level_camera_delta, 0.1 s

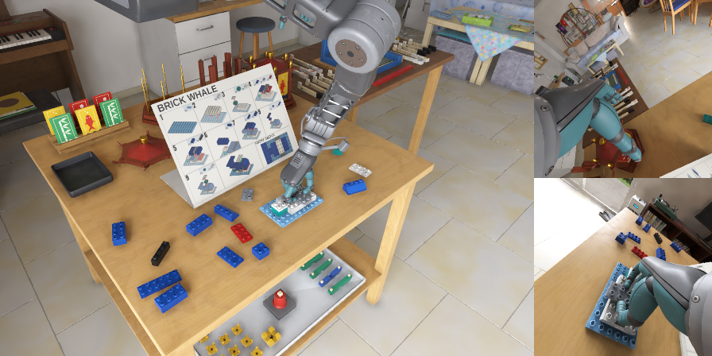R 93 720 812, 9 100 3, -77 9 -63, 16, tips 17 25 107, 18 67 107, 7 45 64, -10 42 58. L 89 369 1237, 0 100 0, -76 0 -65, 96, tips 15 12 123, 21 -106 124, 4 -106 125, -13 -107 122. Base. Camera 747, 0 62 78, 100 0 0

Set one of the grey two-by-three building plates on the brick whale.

R501501497500500500485t500502498i501495498m500500500r500499501 L500500500 B500500500
